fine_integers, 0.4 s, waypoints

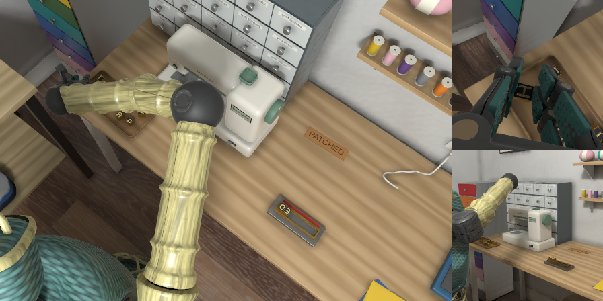R 640 402 80, 60 33 -73, 48 -87 1, 23. Camera 176 -281 1286, 36 11 -93, 44 -90 6
63997,40212,7988,-26756,-6951,-10626,2304

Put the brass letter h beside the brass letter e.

63571,35136,9738,-26449,-7556,-10504,1428
